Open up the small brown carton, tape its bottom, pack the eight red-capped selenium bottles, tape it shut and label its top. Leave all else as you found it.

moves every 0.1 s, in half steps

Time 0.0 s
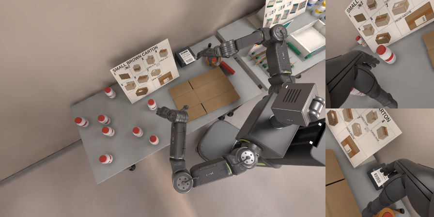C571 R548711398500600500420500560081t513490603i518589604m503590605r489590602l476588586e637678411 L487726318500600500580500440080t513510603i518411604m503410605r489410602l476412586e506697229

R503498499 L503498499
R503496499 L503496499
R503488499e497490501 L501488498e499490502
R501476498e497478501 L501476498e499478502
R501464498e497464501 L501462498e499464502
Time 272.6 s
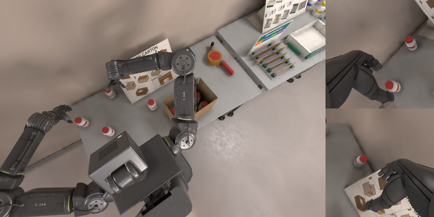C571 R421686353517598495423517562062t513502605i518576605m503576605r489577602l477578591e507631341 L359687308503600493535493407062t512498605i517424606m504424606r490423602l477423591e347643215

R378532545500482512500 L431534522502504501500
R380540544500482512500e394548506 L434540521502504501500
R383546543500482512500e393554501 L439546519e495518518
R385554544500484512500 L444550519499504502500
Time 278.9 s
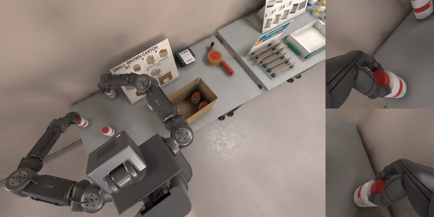C571 R379740369507600497411507545031t513516605i517557605m503562606r489558602l477555592e466671340 L337740316502600493531493405033t513486604i518441605m503438606r489444602l477445592e343662229

R504434497t499516496i500494498e498448499 L503434499e501446503
R504434497e498448499 L504434497e500446500
R504438497t499518496i500493498e498448499 L503438499t500477494i500511497m501510497e500446504
R503440499t500525493i499490497m501489496r501496499e496448498 L503440499t502470491i500515496m501512497r501503499e500444504
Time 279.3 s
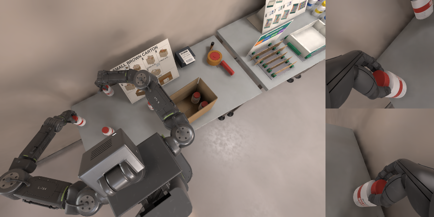C571 R379730368507600497411507545031t513516604i518557605m503562606r489558602l477555592e467662340 L337730316502600493531493405033t512486604i518441605m503438606r489444602l477445592e343654228

R504442500t500528491i499488496m501488496e496446498 L503440499t502467489i500516495m501513496e500444504
R505440498t501530490i499487496r501495499e496446498 L503440499t503466488i499517494r501504499e501444507
R505438498t501532489i499486496m500487496e496444498 L505438498t503465487i499518494m500514495e500442504
R504434497e496442498 L505436498t502467488i499517494r500504499e501438507
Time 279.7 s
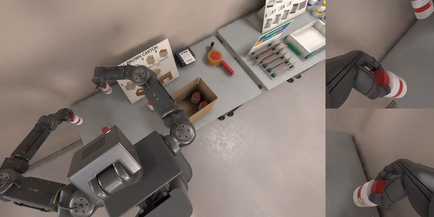C571 R379721369507600497411507545030t513517604i518556605m503562606r489559603l477555592e467653340 L337721316502600493531493405032t512485604i518441605m504438606r490443602l477445592e343645228

R504440497t501529491i499487497e495446497 L505440498t502469490i499516495e501442507
R504452497t500526492i500489497m501488496e493454496 L503452499t502471491i499515496m500513496e500448509
R504470497t499523493i500490497 L503470499t502473492i499514496
Rt499519495i500492497m501491497r500496499 L503484499t501475493i499513496m501512496
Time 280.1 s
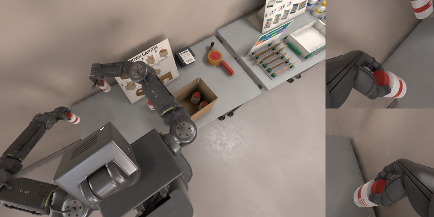C571 R379714368507600497411507545030t513516604i518556605m503562606r489558603l477555592e466645340 L337715316502600493531493405033t513485604i518441605m503438606r489444602l477445592e343637228

Rt499517496i499494498 Lt501476494i499512497r501503499
Rt499516497i499495499 Lt500478495m501511497
Rt499519495i499493498m501490497
Rt499523494i499491498 Lt500477494
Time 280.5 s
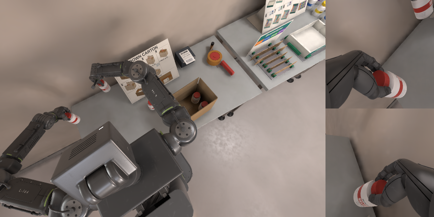C571 R379714368507600497411507545031t513516604i518556605m503562606r489558603l477555592e466644340 L337714316502600493531493405033t512486604i518442605m504438606r490444602l477445592e343636228

Rt500525493m501489497r501496499 Lt501475494
R508490498t501528492i499489497r501495498 L504490497t502473492i499513496
R519460494m501488496 L507460495t502470491i499514496m500512496
R534422491t501527492 L511424488
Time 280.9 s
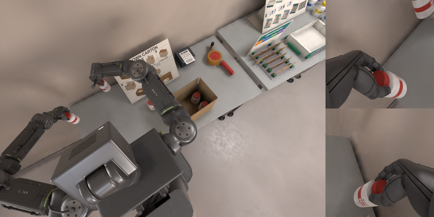C571 R380712368507600497411507545030t513516604i518556605m504562606r489558602l477555592e467643340 L337712316502600493531493405033t512485604i517442605m503438606r490443602l477445592e343636228

R546392486499500502500t500525493i499490497r501496499e558420527 L516392484t502469490i500515495
R554376484t500523493i500491497m500489496e564416526 L519376481t502470491
R555372482t500522494m500489497e563414518 L519372481e505452466
R553376483t500521495i500492498m500490497e560424512 L517378482t502472492i499514496e506454472
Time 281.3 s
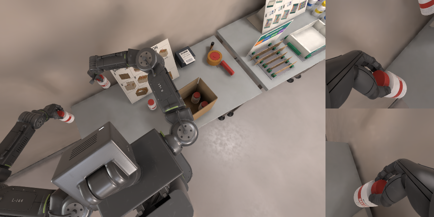C571 R387694366506600497411506545030t513516604i518556605m503562606r489558602l477555592e477631344 L339694313502600494531493405033t512485604i518442605m503438606r490443602l477445592e343630221

R539408487i499493498e542448507 L511410488
R524444493e524470502 L508444493t502473492i499513496
Lt502474493
hold
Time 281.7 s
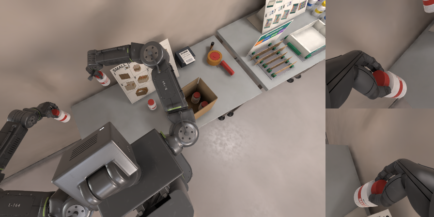C571 R391686365506600497411507545031t513516605i518556605m503562606r489558602l477555592e482624345 L340686312502600493531493405033t512486604i518442605m503438606r490444602l477445592e344626219

Li499512496m500511496
Rt500522494i499492498 Lt501475493
hold
Rt501523494m501489497 Lt501473493i500513497
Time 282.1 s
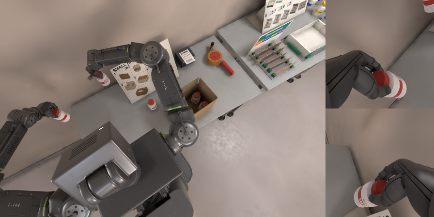C571 R391685365506600497411507545031t513516604i518556605m503562606r489558602l477555592e482623345 L340685312502600493531493405033t513486604i517441605m503438606r490444602l477445592e344625219

Rt501524493i499491497 L504498497t501471491i500514496m501512496
L504498497t501470491i500515496
hold
Lt501471491
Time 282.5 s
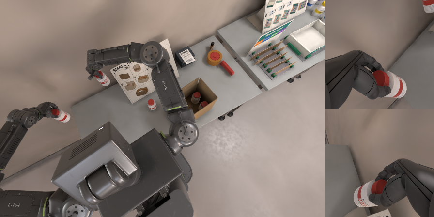C571 R391685365506600496411507545030t513516604i517557605m503562606r489559602l477555592e482623345 L340686312502600493531493405033t512485604i518442605m504438606r490444602l477445592e344625218

L505496498
Lt501472492i499514496
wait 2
Lt501473492i499513496 B499498500
Rt500523494m501488496 B495492500
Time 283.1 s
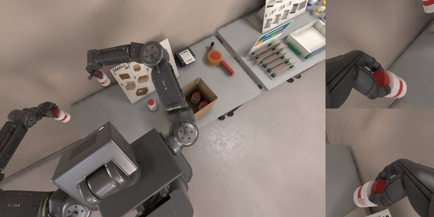C571 R391685365506600496411507545030t513516604i517557605m503562606r489559602l477555592e483623345 L340686312502600493531493405033t512486604i518442605m504438606r490444602l477445592e344625218

B489483500
B482473500
B477464499
B472457499
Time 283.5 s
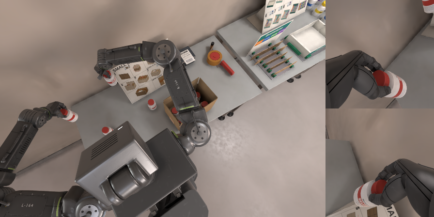C571 R403685365506600497411507545031t513516604i517556605m504562606r489559602l477555592e495623345 L352686312502600493531493405033t512486604i518442605m504438606r490444602l477445592e356625219

B468451499
B465446499
B463442499
B462440499
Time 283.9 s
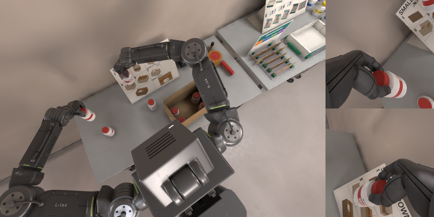C571 R433685366506600496411507545031t513516604i517556605m504562606r489559602l477555592e521623346 L382685313502600493531493405033t512486604i518442605m504438606r490444602l477445592e382625219

B461440499
B462442499
B464446499
B468450500
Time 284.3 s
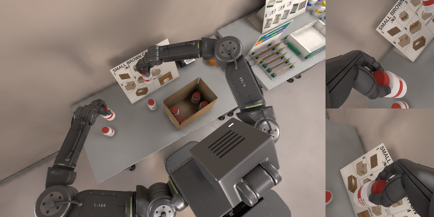C571 R462685366506600496411507546031t513516604i517556605m504562606r489559602l477555592e549623346 L411685313502600493531493405033t512486604i518442605m504438606r490444602l477445592e410625220

L496500498 B472456500
B476463500
B481472499
B488481499
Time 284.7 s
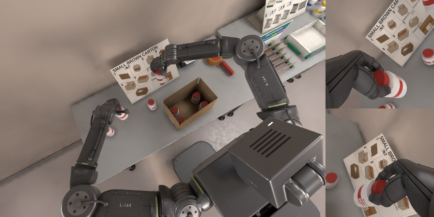C571 R479685367506600496411507546031t513516604i517556605m504562606r489559602l477555592e568623346 L428685314502600493530493405033t512486604i518442605m504438606r490444602l477445592e429625220

B494490500
hold
hold
hold
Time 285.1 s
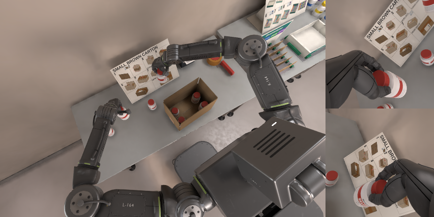C571 R479686367506600496411507546031t513516604i517556605m504562606r489559602l477555592e571624346 L428686314502600493530493405033t512486604i518442605m504438606r490444602l477445592e432625220

hold
hold
hold
hold
